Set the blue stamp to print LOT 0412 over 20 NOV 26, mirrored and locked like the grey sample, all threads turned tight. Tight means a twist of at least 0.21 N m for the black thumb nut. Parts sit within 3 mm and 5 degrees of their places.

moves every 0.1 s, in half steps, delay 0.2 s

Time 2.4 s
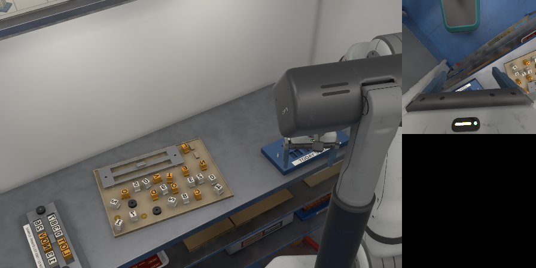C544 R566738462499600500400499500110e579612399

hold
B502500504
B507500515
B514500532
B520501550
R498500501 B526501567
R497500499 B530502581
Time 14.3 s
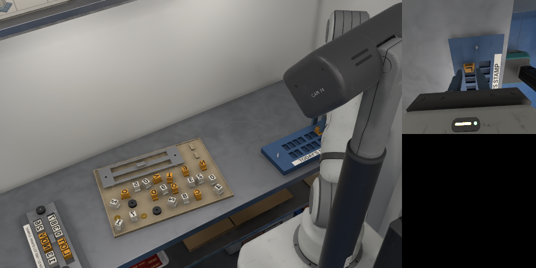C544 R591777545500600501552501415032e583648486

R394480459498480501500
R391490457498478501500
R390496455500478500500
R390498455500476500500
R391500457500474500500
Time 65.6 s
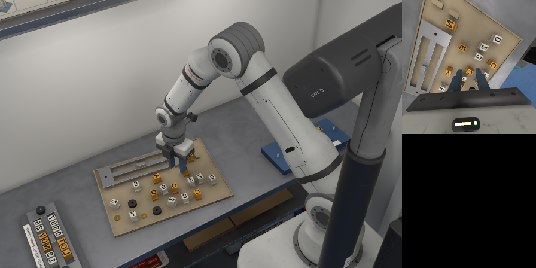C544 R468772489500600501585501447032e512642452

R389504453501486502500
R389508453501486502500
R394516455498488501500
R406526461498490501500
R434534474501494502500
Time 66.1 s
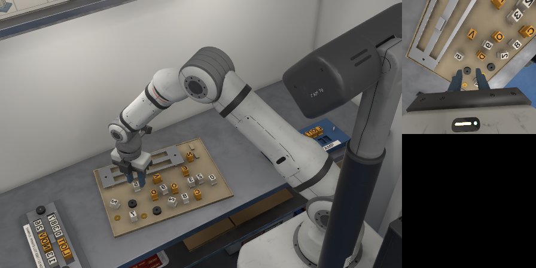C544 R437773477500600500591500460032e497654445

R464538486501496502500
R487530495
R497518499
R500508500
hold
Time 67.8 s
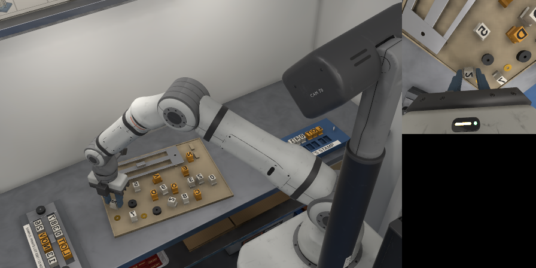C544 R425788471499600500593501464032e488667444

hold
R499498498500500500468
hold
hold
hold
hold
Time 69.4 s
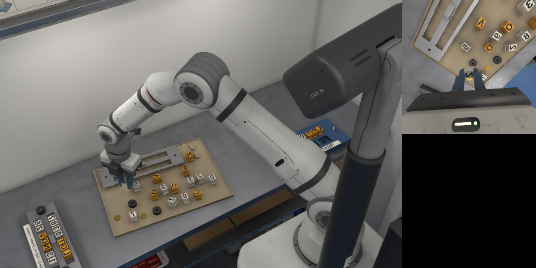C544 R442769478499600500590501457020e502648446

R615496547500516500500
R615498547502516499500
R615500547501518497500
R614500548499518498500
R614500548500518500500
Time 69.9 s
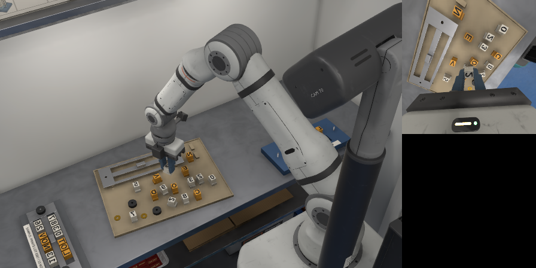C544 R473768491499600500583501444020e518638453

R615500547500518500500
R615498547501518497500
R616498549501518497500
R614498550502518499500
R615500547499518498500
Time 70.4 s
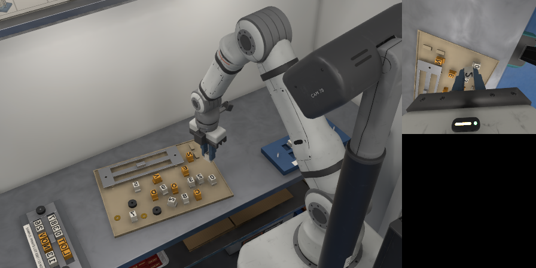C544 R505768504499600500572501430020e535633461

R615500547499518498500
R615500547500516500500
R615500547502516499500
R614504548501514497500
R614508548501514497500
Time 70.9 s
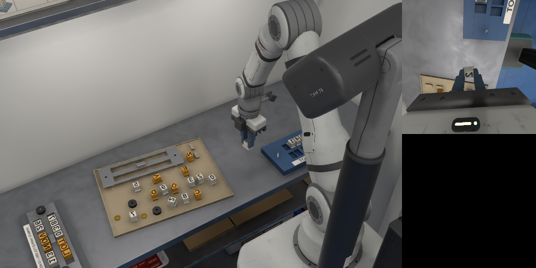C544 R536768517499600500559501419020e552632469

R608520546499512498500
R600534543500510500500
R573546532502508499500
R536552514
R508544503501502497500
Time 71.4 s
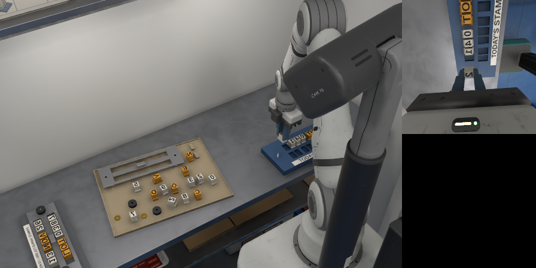C544 R564775528499600500550500414020e567639478

R500528500
R500514500500500500500
hold
hold
hold
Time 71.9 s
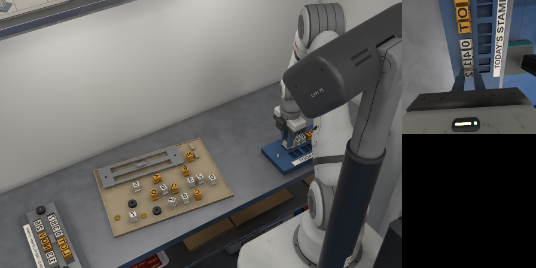C544 R565782529500600500550500413020e568643483

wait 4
R497502499
R497504499
R497508499
R500512500
R500514500
R500512500
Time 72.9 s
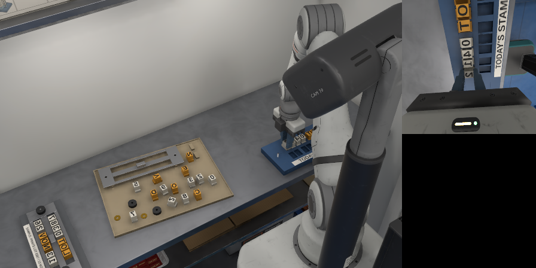C544 R564783529500600501550500413020e567644483

R500508500
hold
hold
R500502500500500500512
hold
hold
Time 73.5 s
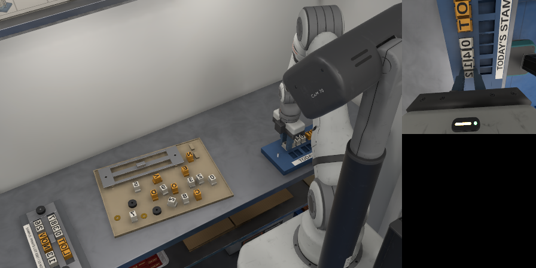C544 R564785529500600501550500413020e567645485

hold
hold
hold
R500490500
R500474500
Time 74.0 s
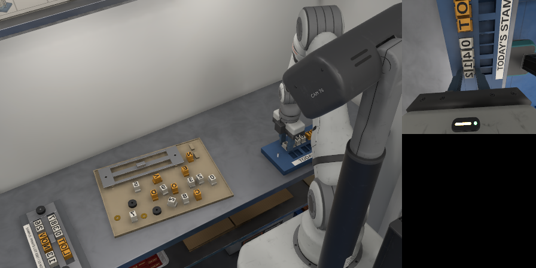C544 R564786529500600501550500413032e567646485

R488458493
R467446482
R439448474500502500500
R416464463
R402480456
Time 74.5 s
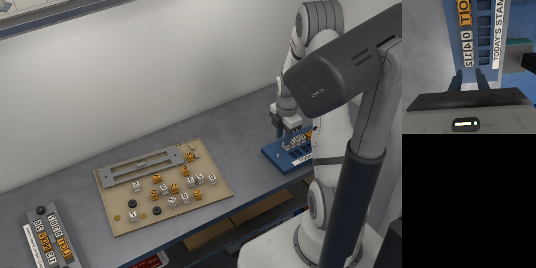C544 R557775525500600501549501413032e563637477

R396488454
R395494452498502501500
R395498452
R394500455
R394500455501502502500
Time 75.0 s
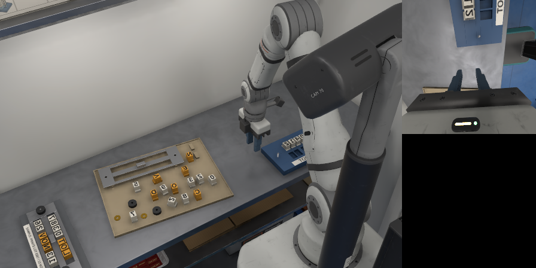C544 R529772513500600500548500412032e547634469

R395504452
R395508452
R402516456
R412526460498502501500
R433532470
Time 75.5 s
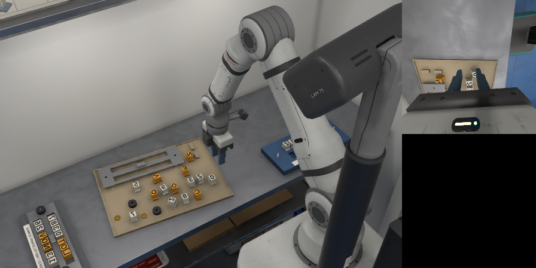C544 R501774500500600501547500412032e530636462

R460536481
R483532493501500502500
R496522497
R500510500
hold
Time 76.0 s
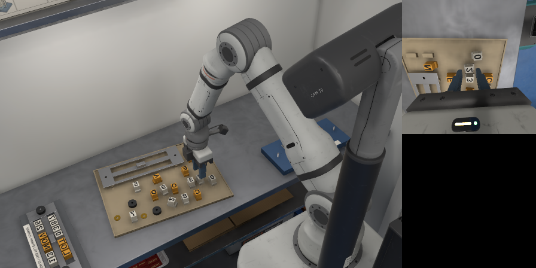C544 R491782496500600500546500411032e521642463

R500500500
hold
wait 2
R502512499
R502526499
R500528500500498500500
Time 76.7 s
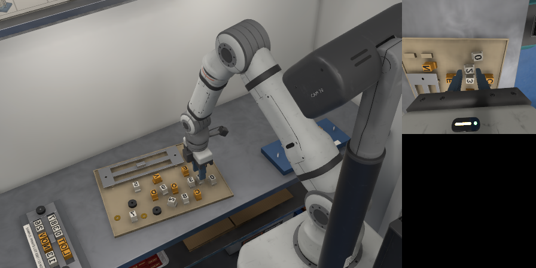C544 R491783496500600500546500411032e521643463

R500520500
R502510499
hold
R500500500
hold
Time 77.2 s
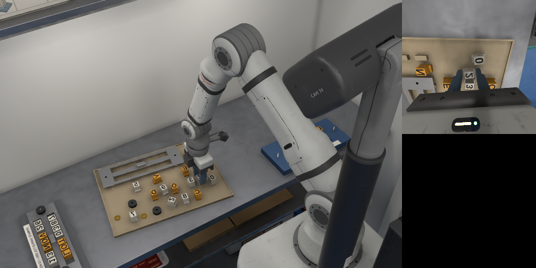C544 R491788496500600500547500412032e519646465

R499498498500500500468
hold
R500500500
hold
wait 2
R500498500
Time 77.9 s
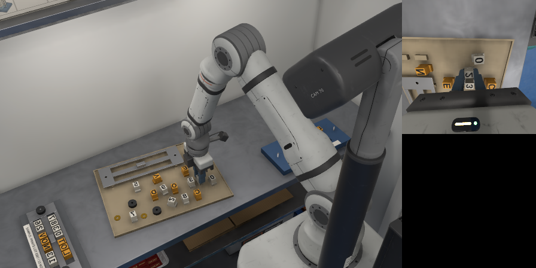C544 R491788496500600500547500412020e519646465

R500482500
R503462501
R515436504
R532422511
R563432525
R592454536
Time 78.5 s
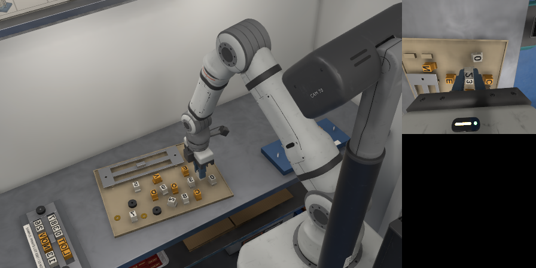C544 R493778496499600500547501412020e526637461

R607472544
R612484544
R613492542499498498500
R614498543
R614500543
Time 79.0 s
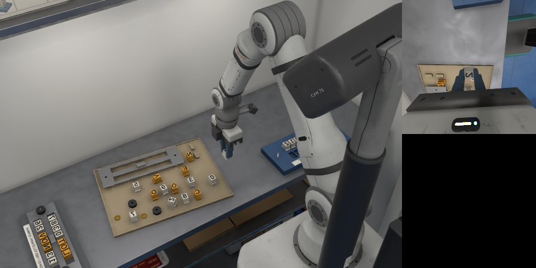C544 R519768507499600500547500412020e544631464

R614500543
R614500543502498499500
R612502544
R612502544
R614500543
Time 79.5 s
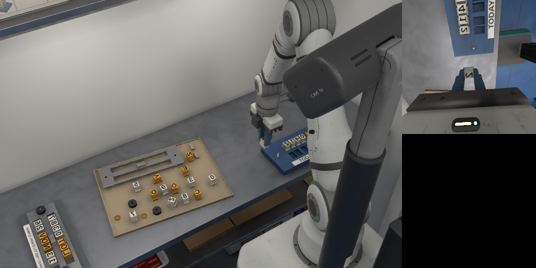C544 R547768517499600500548500412020e558631469

R615500545
R612504544499498498500
R612508544
R609514543
R600528539
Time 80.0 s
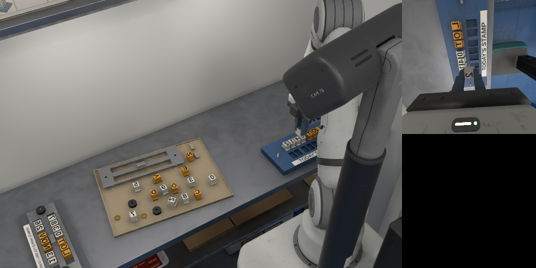C544 R581768530499600500549500413020e579636476

R583544531
R547550520
R515548508
R500534500
R499520498
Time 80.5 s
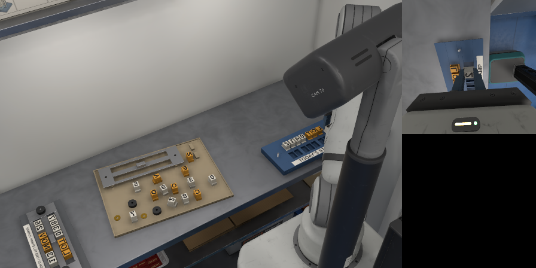C544 R601778538500600500549500413020e589647484

hold
hold
hold
hold
hold
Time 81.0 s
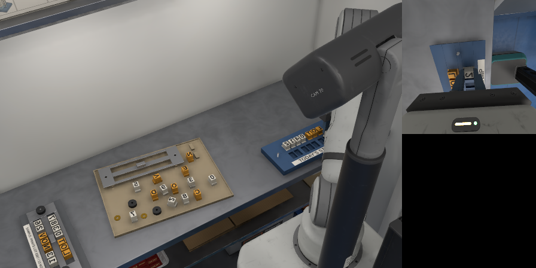C544 R601782538500600500549500413020e590649485

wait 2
R498502501
R497504499
R497508499
R499512498
R500514500
R500514500
hold
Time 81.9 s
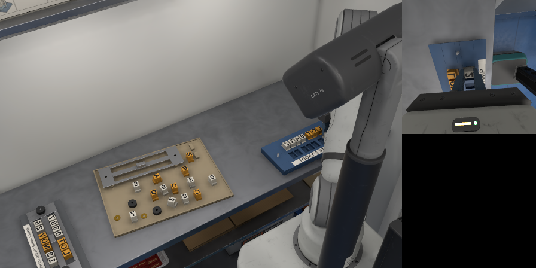C544 R601784538500600500549500413020e590650486

R500502500
hold
hold
R500502500500500500512
hold
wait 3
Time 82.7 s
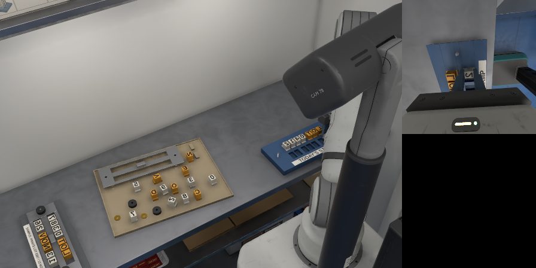C544 R601786538500600500549500413024e590651487

hold
R500490500
R500474500
R487456495
R464444484
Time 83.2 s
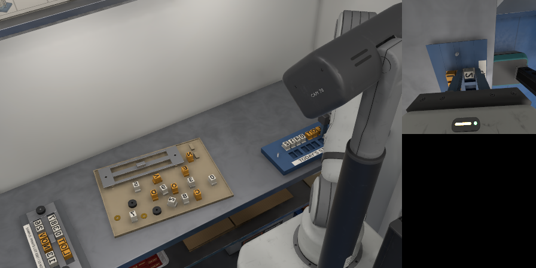C544 R601784538500600500549500413032e590649486

R435448471
R412464460
R399480455
R394488453
R392494454
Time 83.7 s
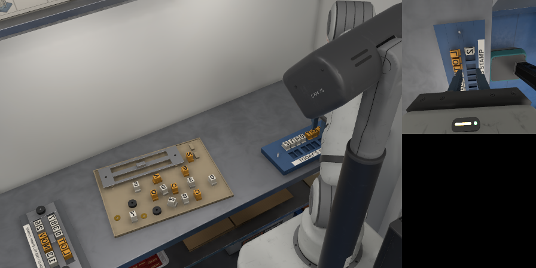C544 R585773531500600500549500413032e578638477

R391498452
R391500452
R393500451
R394500453
R394500453501502502500
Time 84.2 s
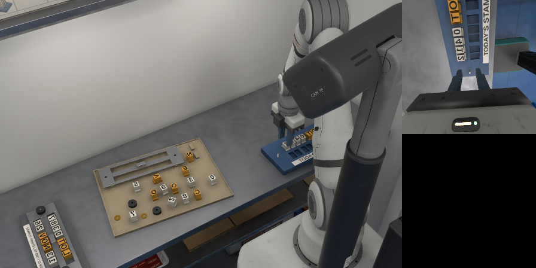C544 R555772518500600500549500413032e561633471

R392500454
R391500452
R393504451
R394508453
R397514456
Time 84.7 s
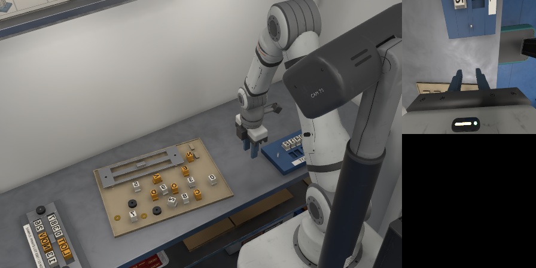C544 R526772505500600501549501413032e543632465

R405524459
R427532468
R456538483
R481534493
R495522498
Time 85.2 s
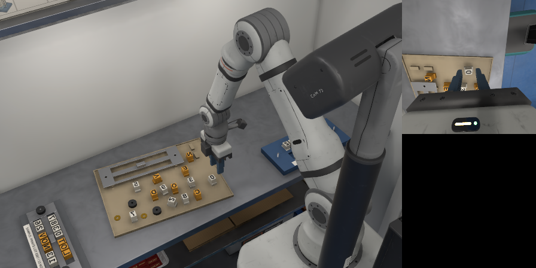C544 R502778495500600501549501413032e528638462

R500510500
hold
hold
R500500500
hold
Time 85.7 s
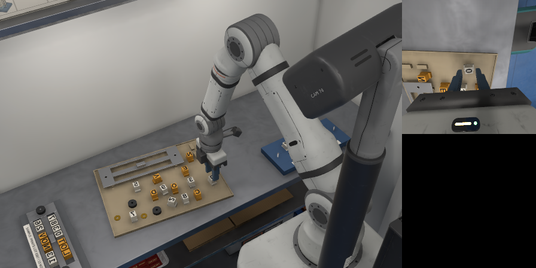C544 R501782494500600500549501413032e526640464

hold
R500514500
R500526500
R500526500
R500520500
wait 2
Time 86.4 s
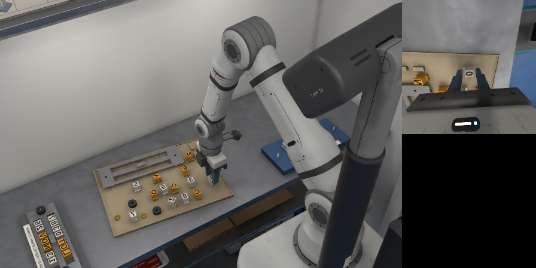C544 R501787494500600500549501413032e524644467

R500500500
hold
R500500500500500500468
hold
hold
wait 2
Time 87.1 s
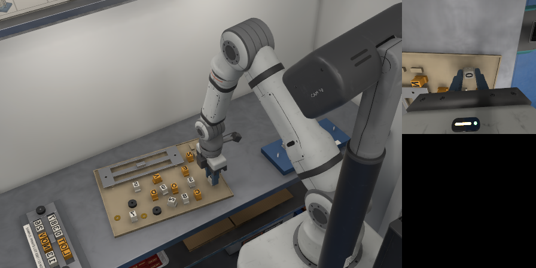C544 R501788495500600500549501413021e524644467

hold
R502496499
R500482500
R503462501
R513438505
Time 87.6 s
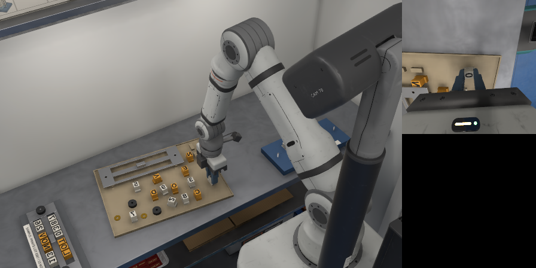C544 R501786495500600501549501413020e524643466

R530424512
R561432526
R589452538
R604472546
R609484548
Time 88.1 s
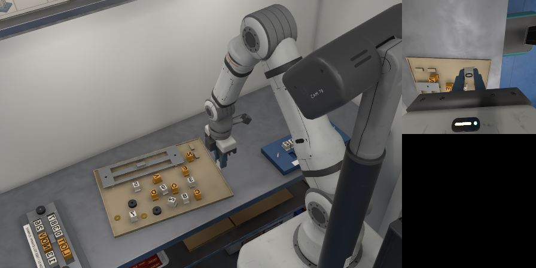C544 R513770500499600500549501413020e538631461

R611492547
R611496547
R609500548
R609502548
R612500549499498498500
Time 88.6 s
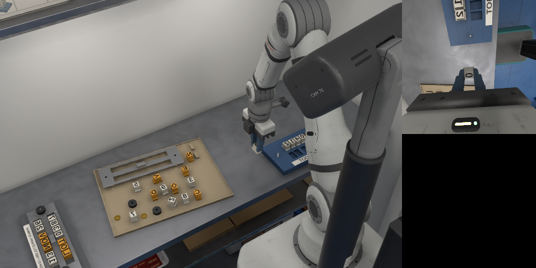C544 R543768512499600500549501413020e556630467

R612500549
R611502547
R609504548
R609508548
R606516547
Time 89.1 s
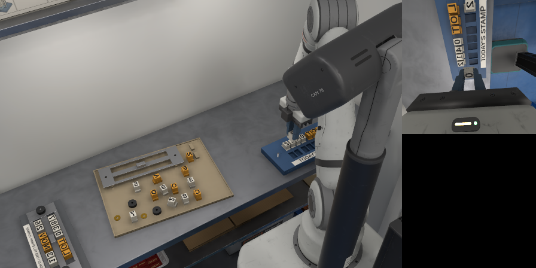C544 R573768525499600500549500413020e573633473

R598530542
R581544535
R545550521
R514546507
R498532501
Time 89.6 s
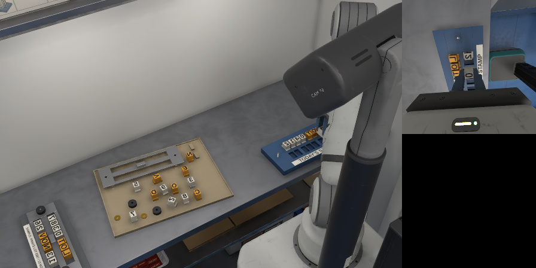C544 R596776535499600500549500413020e585642480

R498518501
R500508500
hold
hold
hold
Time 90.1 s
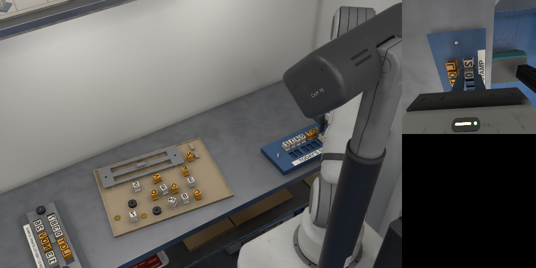C544 R596782535500600500549500413020e587647484

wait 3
R500502500
R500506500
R500510500
R500512500
R500514500
R500514500
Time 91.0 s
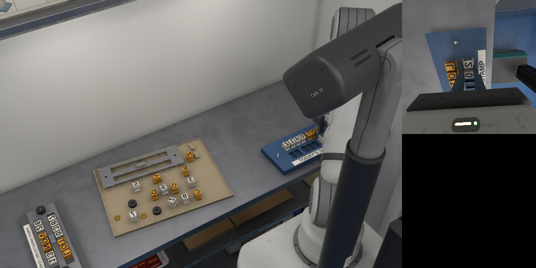C544 R596784535500600500549500413020e587648485

hold
R500502500
hold
hold
R500502500500500500512
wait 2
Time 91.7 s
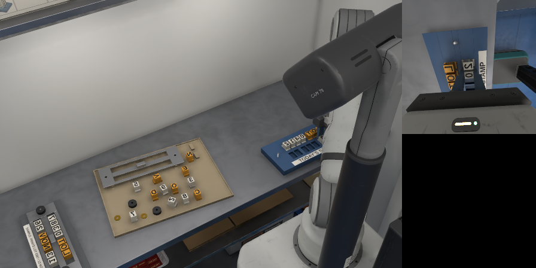C544 R596786535500600500549500413023e587649486

hold
R500490500
R500472500
R483454497
R455442493
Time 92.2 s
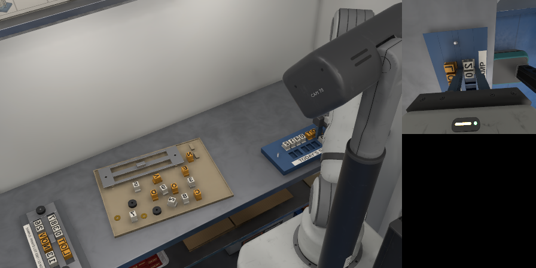C544 R596783535500600500549500413032e587648485

R422446490500502500500
R399464488
R385482486500504500500
R378492485
R377496483500504500500
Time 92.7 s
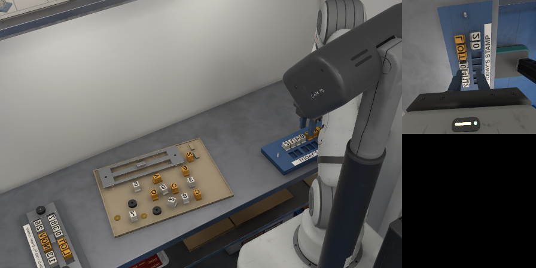C544 R574772533500600501548501412032e573638478

R380498484
R380498486501504502500
R378500485499504503500
R378500485498504501500
R378500485500504500500
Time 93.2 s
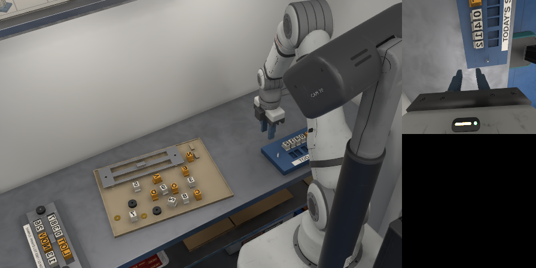C544 R541772528500600501545501410032e554638476

R380500484501504502500
R380500484501504502500
R380504484
R380508484498504501500
R384514484
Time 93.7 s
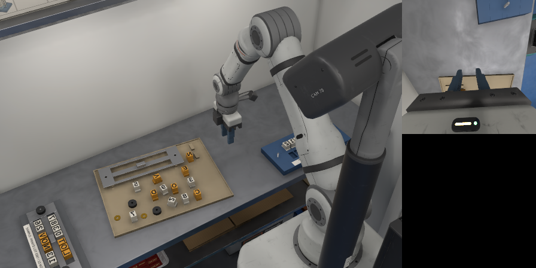C544 R508772524500600501541501409032e536642473

R390522488501502502500
R415530489501502502500
R447538492
R476536496
R493524499
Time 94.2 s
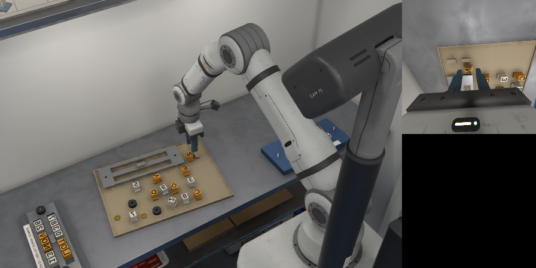C544 R483778521500600500539500408032e523650472

R498512501
hold
hold
hold
hold
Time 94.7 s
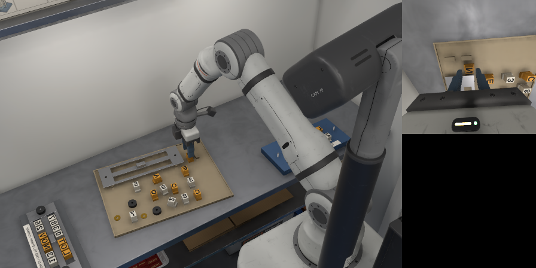C544 R481783521500600500539500408032e520654473

hold
R502512499
R502524499
R502526499
R500518500
R502510499
hold
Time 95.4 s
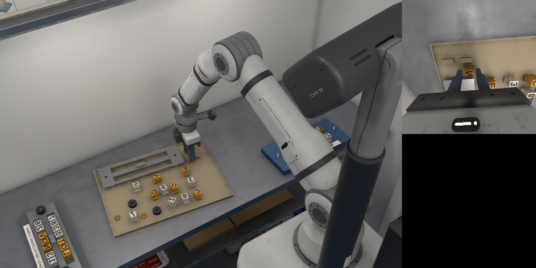C544 R481787521500600500539500408032e519657475

hold
hold
R500498500500500500468
hold
hold
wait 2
